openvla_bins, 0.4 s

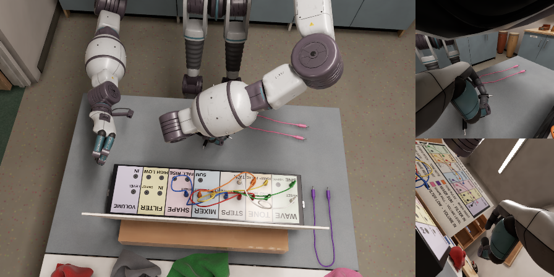R -334 80 1096, -21 98 -7, 37 1 -93, 12, tips 24 35 133, 26 81 135, 9 54 93. L 64 -12 1266, 47 53 70, -38 84 -39, 0, tips 24 -42 133, 28 -68 135, 9 -56 79. Base. Camera 1194, 3 -43 -90

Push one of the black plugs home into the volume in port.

128 128 128 128 128 128 26 128 128 128 128 128 128 128 128 128 111 134 118 137 86 92 1 128 124 126 128 131 127 128 128 127 128 128 128
